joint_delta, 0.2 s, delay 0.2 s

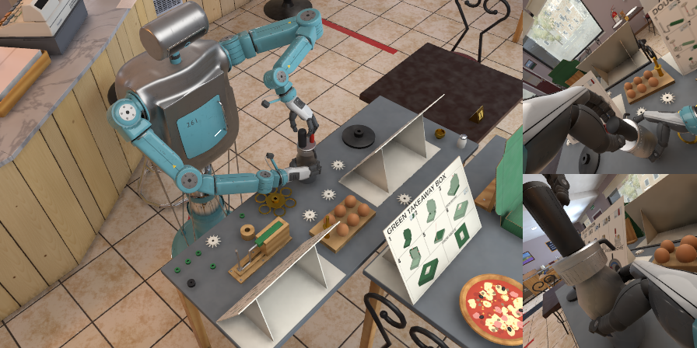R joints 43 -7 -74 54 119 -16 -8, 400 258 86, -40 85 -35, 90 43 0, 71, tips 15 4 125, 22 89 125, 4 91 125. L joints 115 60 -113 141 56 -85 102, 394 241 257, 0 0 -100, -95 -31 0, 38, tips 15 -21 125, 22 -73 125, 4 -73 126. Torso joints 401. Base. Camera 1312 -735 1486, -52 43 -73, 70 71 -7

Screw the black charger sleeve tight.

R500500501500500500499485t502534497i499478499m500488499 L511289482347753310999501t500501500i500500500m500500500
